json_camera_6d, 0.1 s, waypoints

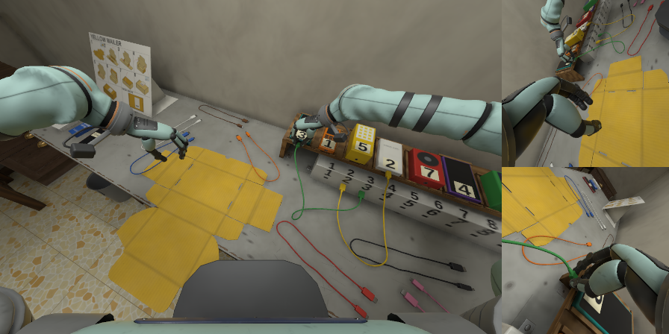R 166 -86 570, 3 55 84, -89 -37 27, 5, tips 19 30 104, 25 49 106, 5 47 105. L -195 -28 415, 0 59 81, -93 30 -22, 28, tips 13 -19 104, 20 -59 105, 5 -60 105. Base. Head 0 48. Camera 536, 0 -59 -81
{"right": {"position": [0.166, -0.086, 0.570], "rotation": [-0.460, 0.750, -0.476, -0.888, -0.372, 0.271], "gripper": 0.005, "thumb": [0.019, 0.030, 0.104], "index": [0.025, 0.049, 0.106], "middle": [0.005, 0.047, 0.105]}, "left": {"position": [-0.195, -0.028, 0.415], "rotation": [0.368, 0.751, -0.548, -0.930, 0.299, -0.215], "gripper": 0.028, "thumb": [0.013, -0.019, 0.104], "index": [0.020, -0.059, 0.105], "middle": [0.005, -0.060, 0.105]}, "base": [0.000, 0.000, 0.000], "head": [-0.001, 0.839]}

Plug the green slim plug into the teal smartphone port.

{"right": {"position": [0.165, -0.084, 0.570], "rotation": [-0.463, 0.749, -0.473, -0.886, -0.375, 0.273], "gripper": 0.000, "thumb": [0.018, 0.063, 0.086], "index": [0.016, 0.031, 0.097], "middle": [0.004, 0.031, 0.096]}, "left": {"position": [-0.194, -0.030, 0.417], "rotation": [0.363, 0.754, -0.547, -0.932, 0.291, -0.218], "gripper": 0.028, "thumb": [0.013, -0.019, 0.104], "index": [0.020, -0.059, 0.105], "middle": [0.005, -0.059, 0.105]}, "base": [0.000, 0.000, 0.001], "head": [0.000, 0.831]}
